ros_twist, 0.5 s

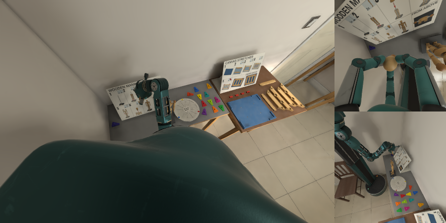R 398 313 1103, -3 32 -95, -21 -93 -31, 27, tips 0 -22 152, 19 11 152, -19 11 152. Base. Head 21 64. Camera 89 22 1704, 42 16 -90, 35 -94 0

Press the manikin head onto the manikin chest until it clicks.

twist: {linear: {x: 0.082, y: -0.232, z: 0.059}, angular: {x: -0.10, y: -0.11, z: -0.33}}
gripper: {position: 0.013}
thumb: {thumb_x: 0.000, thumb_y: 0.000, thumb_z: 0.000}
index: {index_x: 0.000, index_y: 0.000, index_z: 0.000}
middle: {middle_x: 0.000, middle_y: 0.000, middle_z: 0.000}
cmd_vel: {linear: {x: 0.000, y: 0.000}, angular: {z: 0.000}}
head: {pan: 0.00, tilt: 0.00}
